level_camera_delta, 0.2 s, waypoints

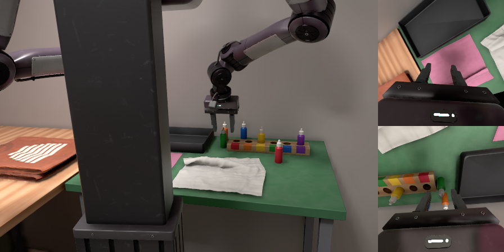R 107 342 1103, 8 95 29, -96 0 28, 50. L -182 271 1030, 3 94 34, 64 24 -73, 50. Base. Camera 416, -1 29 96, 100 4 0

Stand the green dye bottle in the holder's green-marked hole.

R500528502500500500483 L500500500500500500500 B500500500
